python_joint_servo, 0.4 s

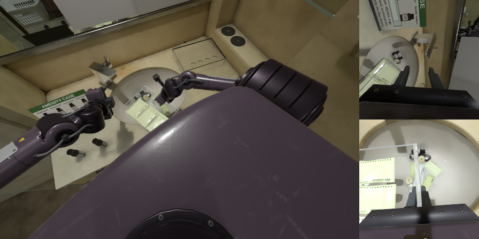R joints -4 50 -23 110 -35 -46 -108, 462 -253 851, 49 6 -87, 13 -99 1, 10. L joints 76 33 -101 111 -20 -50 11, 540 -44 1024, 72 -38 -57, 48 -32 82, 48. Torso joints 821. Base. Head -45 67. Camera 97 -43 1508, 28 -27 -92, -70 -71 0
right.servo_j([-0.073, 0.875, -0.409, 1.921, -0.609, -0.811, -1.880])
right.gripper.move(0.010)
left.servo_j([1.328, 0.571, -1.766, 1.939, -0.355, -0.879, 0.198])
left.gripper.move(0.048)
torso.move(0.821)
base.move(0.000, 0.000, 0.000)
head.move(-0.777, 1.167)

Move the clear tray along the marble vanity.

right.servo_j([-0.049, 0.763, -0.408, 1.911, -0.563, -1.038, -1.718])
right.gripper.move(0.000)
left.servo_j([1.328, 0.571, -1.766, 1.940, -0.354, -0.880, 0.198])
